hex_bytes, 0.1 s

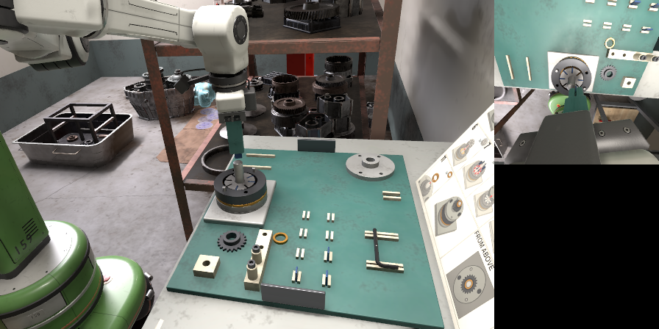R -49 342 639, 1 100 0, 5 0 -100, 2. Base. Camera 507, -4 52 85, 100 8 0

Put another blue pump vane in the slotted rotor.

7B47D78147FE7FF8ABFE9800800800
